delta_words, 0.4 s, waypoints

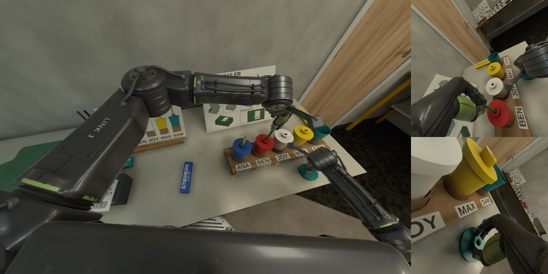R 485 604 251, 15 97 -18, 78 -1 62, 24, tips 15 27 124, 24 66 125, 6 66 124, -10 41 59, -22 41 53. L 262 393 335, 2 100 4, -78 4 -63, 0, tips 14 -39 124, 24 -52 126, 6 -51 125, -10 -42 60, -22 -41 54. Base. Head 3 54. Camera 631, 0 81 59, 100 0 0

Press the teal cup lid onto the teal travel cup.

R down 3 near 1 tipnear 1 close 15t501504499i500499500m500499500r500500501l500500501 L left 2 down 54 away 1 tipaway 0t501496499i499504498m500502500l500500500 B500500500
